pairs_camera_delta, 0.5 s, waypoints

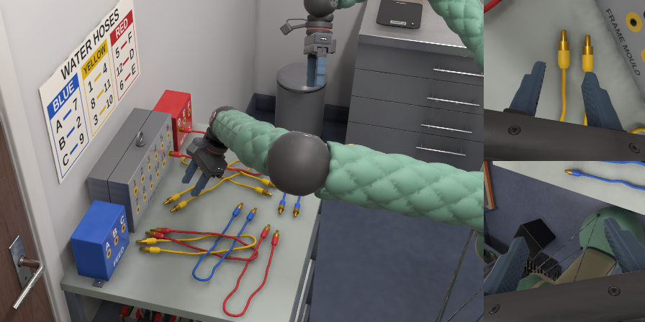R 189 -204 1732, -6 99 9, -14 -10 99, 81. L -133 65 1765, -46 76 45, -52 -64 56, 40. Base. Camera 1238, 1 -78 -63

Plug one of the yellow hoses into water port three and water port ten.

R: position x=-1 y=+0 z=+1 | L: position x=-22 y=+31 z=+26 rotation rx=-6.2 ry=-6.7 rz=-11.4 grip=-12 | base forward=+0 left=+0 turn_left=+0.0
